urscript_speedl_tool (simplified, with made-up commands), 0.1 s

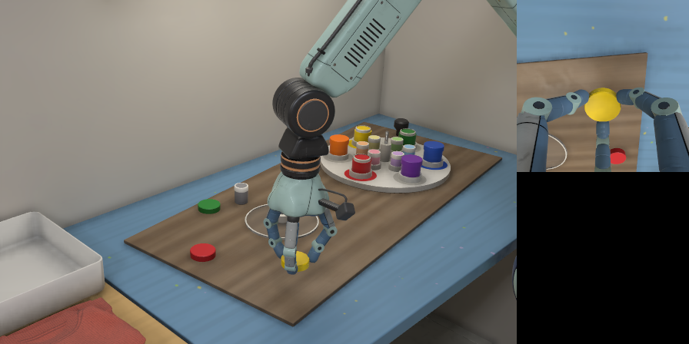R 67 558 917, -1 100 0, -96 -1 -28, 39, tips 0 -28 146, 24 13 146, -24 14 146. Base. Camera 628, 1 41 91, 100 -1 0

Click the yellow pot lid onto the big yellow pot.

speedl(in_tool([-0.202, -0.135, -0.026, 0.00, 0.00, 0.00]), a=5)
rq_move(211)
set_thumb([0.000, 0.000, 0.000])
set_index([0.000, 0.000, 0.000])
set_middle([0.000, 0.000, 0.000])
set_base([0.000, 0.000, 0.00])
